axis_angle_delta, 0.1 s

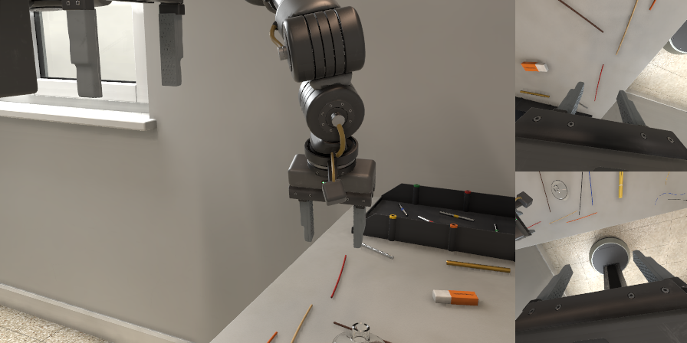R 456 13 345, 0 0 -100, 0 -100 0, 110. L 573 291 104, -5 31 -95, -99 -15 1, 60. Camera 798 -394 388, -44 86 -26, 89 45 0

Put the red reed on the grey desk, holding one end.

right position: 0.0 0.0 0.0
left position: 0.1 -0.2 1.0; rotation: 0.08 0.98 0.17 0.3
